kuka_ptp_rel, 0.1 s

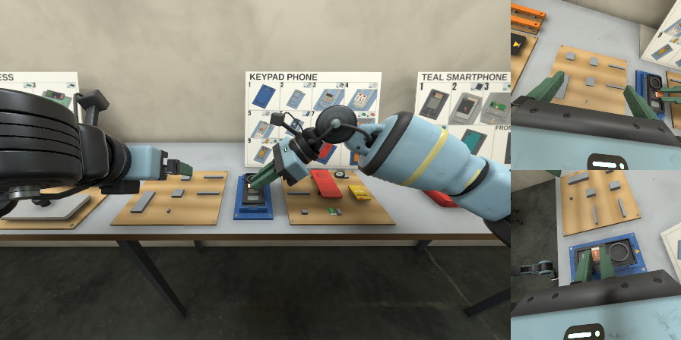R joints 126 31 -77 90 -67 62 -35, 585 -3 51, 1 73 -68, 100 -1 1, 14. L joints 140 52 -80 132 -119 90 78, 550 200 109, 75 0 -67, 0 -100 1, 110. Torso joints 208. Base. Head 0 35. Camera 263 0 315, 82 0 -58, 0 -100 0

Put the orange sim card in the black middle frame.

R: PTP_REL {A1 0.22, A2 0.01, A3 -0.43, A4 0.32, A5 -0.60, A6 -0.21, A7 0.90}
R: GRIP(12.1)
